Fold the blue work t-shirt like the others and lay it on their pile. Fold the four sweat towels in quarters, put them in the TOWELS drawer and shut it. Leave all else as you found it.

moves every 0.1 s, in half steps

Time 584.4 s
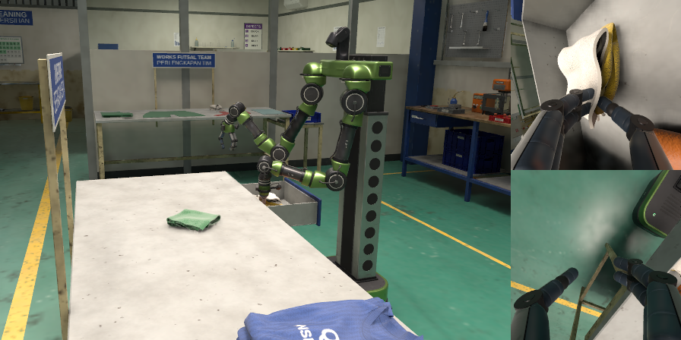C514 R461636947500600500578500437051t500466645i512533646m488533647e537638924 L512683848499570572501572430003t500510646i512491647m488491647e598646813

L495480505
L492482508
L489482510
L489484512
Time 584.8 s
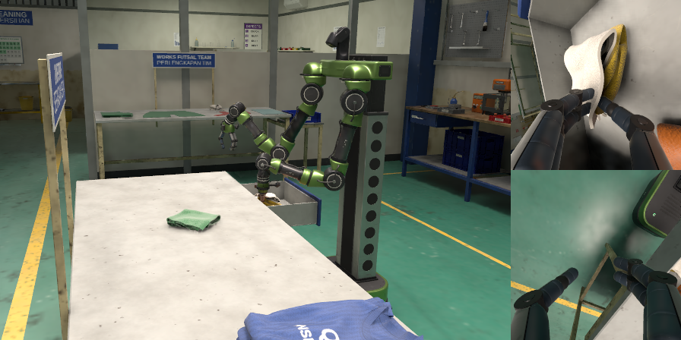C514 R461636947500600500578500437051t500466645i512533646m488533647e537638924 L510680850499570572501572430003t500510646i512491647m488491647e595646813

L489486512
L489490512
L491494512
L491500512
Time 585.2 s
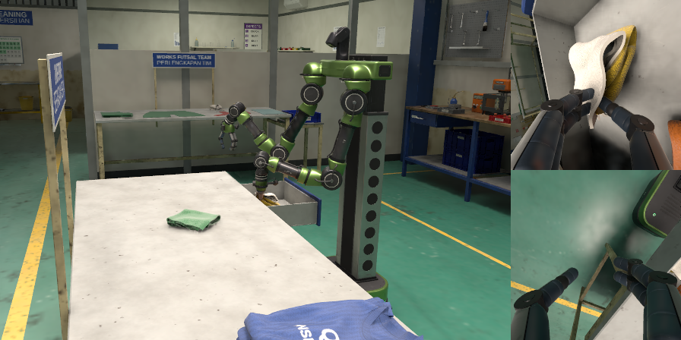C514 R461636947500600500578500437051t500466645i512533646m488533647e537638924 L508679852499570572501572430003t500510646i512491647m488491647e593646814

L491504510
L493508511
L493510511
L495512511
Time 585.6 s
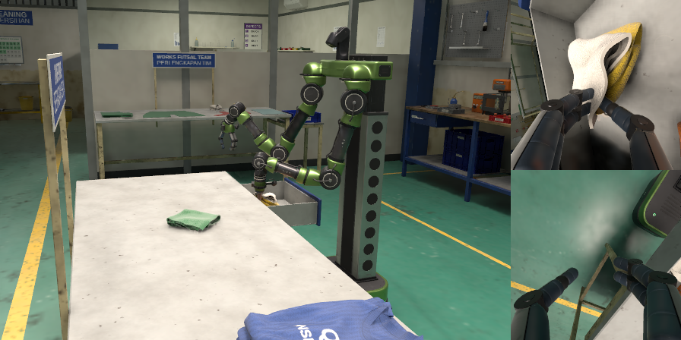C514 R461636947500600500578500437051t500466645i512533646m488533647e537638924 L507680854499570572501572430003t500510646i512491647m488491647e591645815

L496514509
L497510505
hold
hold
